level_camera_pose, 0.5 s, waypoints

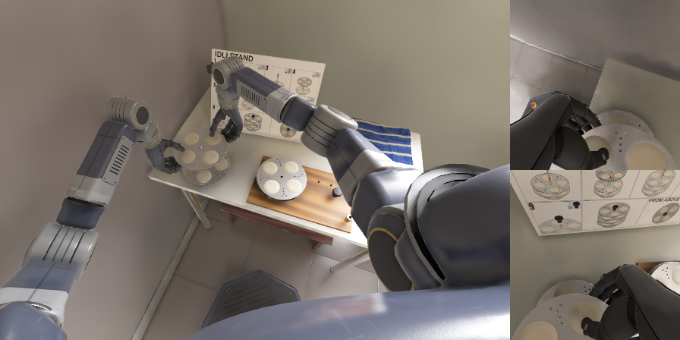R -129 571 505, -59 73 -34, 60 68 42, 26, tips 15 26 124, 21 67 125, 4 67 126, -13 68 122, -27 70 109. L -251 570 417, 51 73 45, 58 -68 45, 27, tips 15 -26 125, 21 -68 126, 4 -67 125, -13 -68 122, -28 -70 109. Base. Camera 710, 0 85 53, 100 0 0
R468643376441573466560568542026t500500500i500500500m500500500r500500500l500500500 L437643354551573545558432545027t500500500i500500500m500500500r500500500l500500500 B500500500

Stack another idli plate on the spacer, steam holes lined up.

R468657376441573466560568542025i500499500m500499500r501499500 L437657354551573545559432544026m500502500
